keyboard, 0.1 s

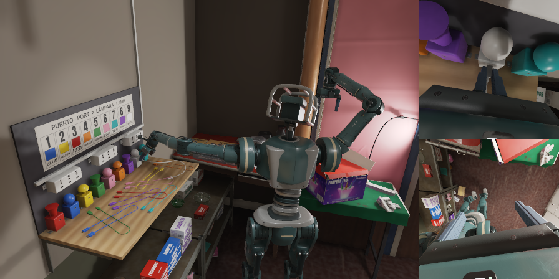R 674 413 1600, 0 100 0, 100 0 2, 110. L -441 769 1690, -56 81 17, 31 1 95, 12. Base. Camera 827, 0 35 94, 100 0 0

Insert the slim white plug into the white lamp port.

L> d4 r1 s1 x12
